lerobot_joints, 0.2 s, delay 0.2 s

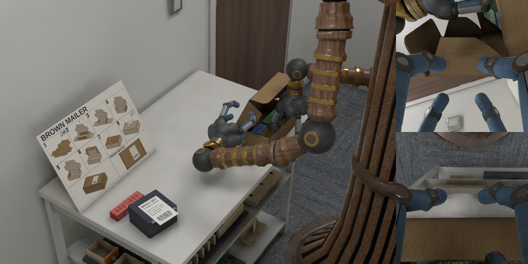R joints -28 1 -27 92 1 -94 -19, 350 139 21, 0 0 -100, 27 96 0, 67, tips 0 -43 179, 44 0 179, 0 43 179, -43 -1 179. L joints -26 -27 58 79 113 -94 -90, 368 364 155, 58 -82 0, -33 -23 -92, 68, tips 0 44 179, 43 0 179, 0 -44 179, -43 0 179. Torso joints 548. Base. Camera -1182 1297 1445, 72 -35 -60, -45 -89 -1
{"right_j1.pos": -27.9, "right_j2.pos": 1.3, "right_j3.pos": -27.2, "right_j4.pos": 92.4, "right_j5.pos": 0.7, "right_j6.pos": -93.6, "right_j7.pos": -19.3, "right_grip.pos": 34, "right_thumb_x.pos": 0.0, "right_thumb_y.pos": -43.5, "right_thumb_z.pos": 178.8, "right_index_x.pos": 43.8, "right_index_y.pos": 0.4, "right_index_z.pos": 178.5, "right_middle_x.pos": -0.1, "right_middle_y.pos": 43.1, "right_middle_z.pos": 179.0, "right_ring_x.pos": -42.8, "right_ring_y.pos": -0.6, "right_ring_z.pos": 179.1, "left_j1.pos": -26.1, "left_j2.pos": -26.5, "left_j3.pos": 57.8, "left_j4.pos": 79.2, "left_j5.pos": 112.9, "left_j6.pos": -93.6, "left_j7.pos": -90.1, "left_grip.pos": 35, "left_thumb_x.pos": 0.0, "left_thumb_y.pos": 43.7, "left_thumb_z.pos": 178.7, "left_index_x.pos": 43.4, "left_index_y.pos": -0.1, "left_index_z.pos": 178.9, "left_middle_x.pos": -0.1, "left_middle_y.pos": -43.5, "left_middle_z.pos": 179.0, "left_ring_x.pos": -43.2, "left_ring_y.pos": 0.2, "left_ring_z.pos": 178.8, "t1.pos": 548.1, "forward.pos": 0.0, "left.pos": 0.0, "turn_left.pos": 0.0}

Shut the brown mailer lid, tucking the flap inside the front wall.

{"right_j1.pos": -27.9, "right_j2.pos": 1.7, "right_j3.pos": -27.2, "right_j4.pos": 91.2, "right_j5.pos": 1.3, "right_j6.pos": -93.5, "right_j7.pos": -19.3, "right_grip.pos": 38, "right_thumb_x.pos": 0.0, "right_thumb_y.pos": -43.4, "right_thumb_z.pos": 178.9, "right_index_x.pos": 44.2, "right_index_y.pos": 0.4, "right_index_z.pos": 178.6, "right_middle_x.pos": -2.4, "right_middle_y.pos": 48.7, "right_middle_z.pos": 181.1, "right_ring_x.pos": -47.1, "right_ring_y.pos": 3.5, "right_ring_z.pos": 180.9, "left_j1.pos": -26.9, "left_j2.pos": -26.6, "left_j3.pos": 57.0, "left_j4.pos": 80.4, "left_j5.pos": 111.5, "left_j6.pos": -93.5, "left_j7.pos": -90.0, "left_grip.pos": 27, "left_thumb_x.pos": 0.0, "left_thumb_y.pos": 38.0, "left_thumb_z.pos": 177.6, "left_index_x.pos": 35.7, "left_index_y.pos": -0.1, "left_index_z.pos": 177.3, "left_middle_x.pos": 0.0, "left_middle_y.pos": -35.8, "left_middle_z.pos": 177.4, "left_ring_x.pos": -35.5, "left_ring_y.pos": 0.2, "left_ring_z.pos": 177.2, "t1.pos": 547.5, "forward.pos": 0.0, "left.pos": 0.0, "turn_left.pos": 0.0}
